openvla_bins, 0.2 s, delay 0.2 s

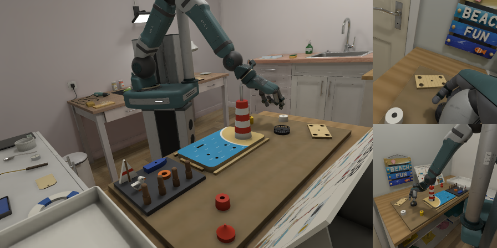R 344 -75 898, 45 73 52, 56 23 -80, 30, tips 15 15 124, 15 77 125, 7 43 74. Base. Camera 1239, -12 -93 -34

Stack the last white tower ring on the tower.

135 133 135 128 125 127 79 128 128 128 128 128 128 128 128 128 128 128 128
